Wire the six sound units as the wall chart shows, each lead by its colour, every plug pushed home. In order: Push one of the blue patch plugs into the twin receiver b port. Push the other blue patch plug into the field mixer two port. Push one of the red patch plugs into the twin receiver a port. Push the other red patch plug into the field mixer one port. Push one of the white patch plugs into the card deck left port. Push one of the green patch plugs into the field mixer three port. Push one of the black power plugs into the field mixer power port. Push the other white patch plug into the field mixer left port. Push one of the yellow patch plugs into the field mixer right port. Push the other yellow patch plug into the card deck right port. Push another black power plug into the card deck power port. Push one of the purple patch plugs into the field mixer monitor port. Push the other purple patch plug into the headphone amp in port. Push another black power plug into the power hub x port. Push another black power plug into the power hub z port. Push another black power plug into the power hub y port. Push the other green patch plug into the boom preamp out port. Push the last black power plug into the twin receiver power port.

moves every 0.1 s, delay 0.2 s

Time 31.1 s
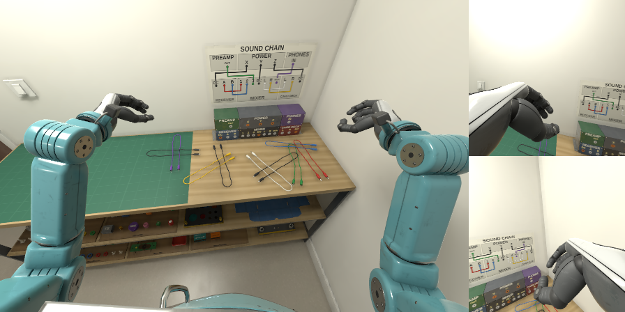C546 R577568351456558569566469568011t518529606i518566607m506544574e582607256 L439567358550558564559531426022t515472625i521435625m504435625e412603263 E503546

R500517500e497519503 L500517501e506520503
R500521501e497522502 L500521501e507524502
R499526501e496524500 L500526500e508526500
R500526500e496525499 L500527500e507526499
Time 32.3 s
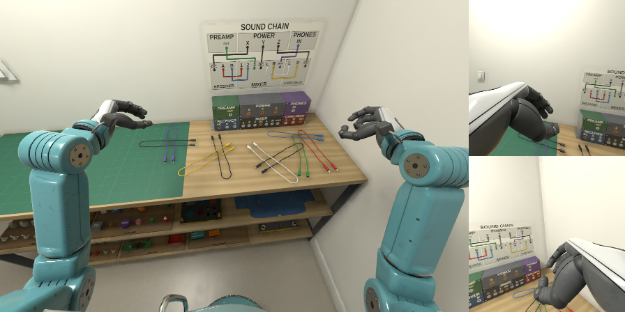C546 R577570346456558569566469568011t518529606i518566607m506544574e579610252 L439569354550558564559531426022t515472625i521435625m504435625e418608259 E503546

R500521500e499522503 L500521500e503523502
R500521501e500522503 L500521500e503523502
R500521500e499522503 L500521500e503523502
R500520500e499522503 L500520500e503523503
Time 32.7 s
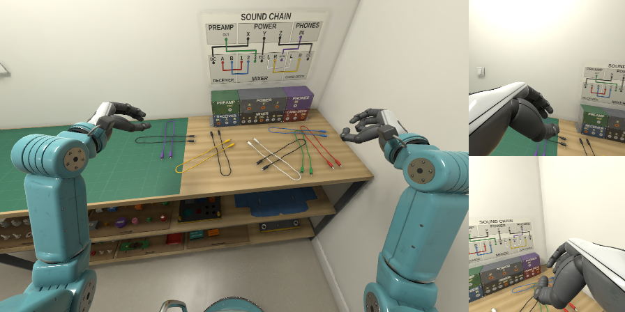C546 R576570343456558569566469568011t518529606i518566607m506544574e578610250 L439570351550558564559531425022t515472625i521435625m504435625e419608257 E503546

R500520500e499522503 L500520500e503523503
R500520500e500522504 L500519500e503523503
R500518500e500521505 L500518500e503522505
R500514499e501520508 L500514500e502521507
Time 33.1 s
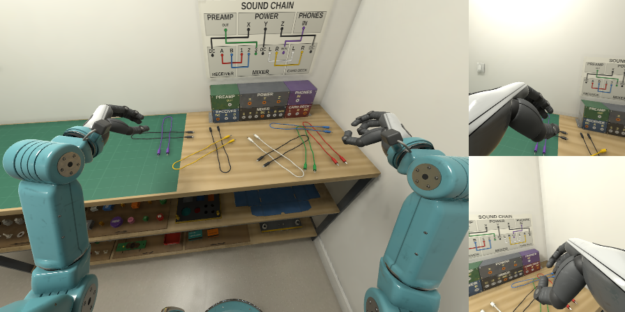C546 R576570341456558569566469568011t518529606i518566607m506544574e577611249 L439569348550558564559531425022t515472625i521435625m504435625e420609256 E503546

R500509499e501515508 L500509499501500500500e502516507
Re500507505 Le503508504
hold
hold
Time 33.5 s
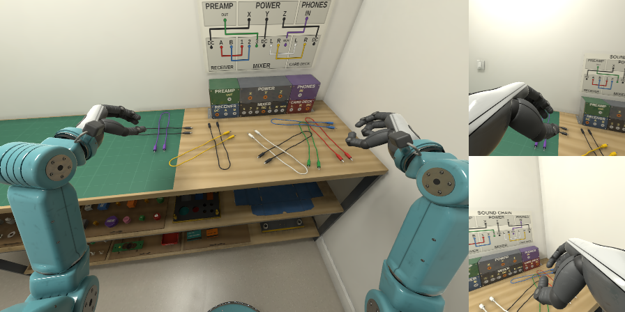C546 R576568337456558569566469568011t518529606i518566607m506544574e577610248 L438567344550558564559531426022t515472625i521435625m504435625e421608255 E503546

hold
hold
hold
B502501495
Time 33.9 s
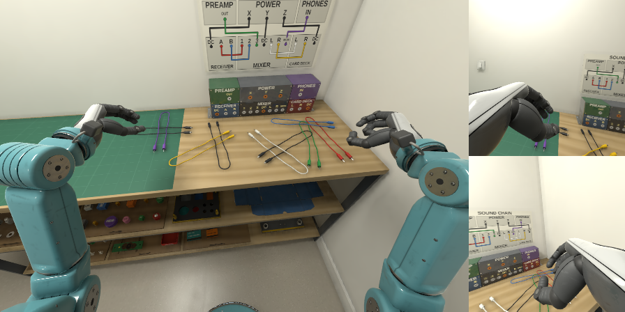C546 R576567336456558569566469568011t518529606i518566607m506544574e577610248 L438567344550558564559531426022t515472625i521435625m504435625e422609255 E503546

B506504485
B512507474
B517510463
B521513453
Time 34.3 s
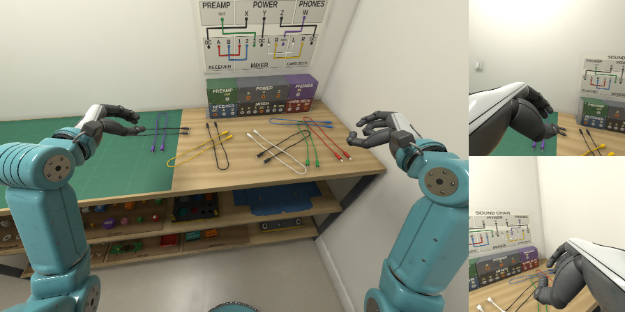C546 R576567337456558569566469568011t518529606i518566607m506544574e577610248 L438567344550558564559532426022t515472625i521435625m504435625e422609256 E503546

B525515445
L500500500 B528516438
B531517432
B533518427
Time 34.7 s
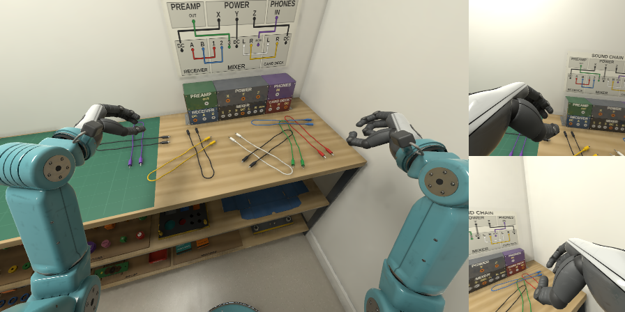C546 R576567336456558569566469568011t518529606i518566607m506544574e577610248 L439567344550558564559532426022t515472625i521435625m504435625e422609255 E503546

B534519424
B534519424
R500500500 B534519425
B533518427
